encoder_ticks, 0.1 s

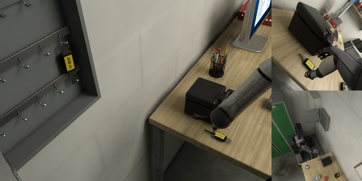R joints 159 49 -21 133 60 60 -26, 326 -397 74, 6 -1 -100, 4 -100 1, 63, tips 12 2 104, 17 76 105, 3 77 105, -10 77 102. Torso joints 766. Camera 181 286 868, 47 -58 -66, -81 -58 -6
3859,2604,1810,3557,2726,2735,1756,63,12,2,104,17,76,105,3,77,105,-10,77,102,766

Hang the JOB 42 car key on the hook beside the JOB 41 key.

3844,2566,1779,3559,2738,2682,1746,63,12,2,104,17,76,105,3,77,105,-10,77,102,766
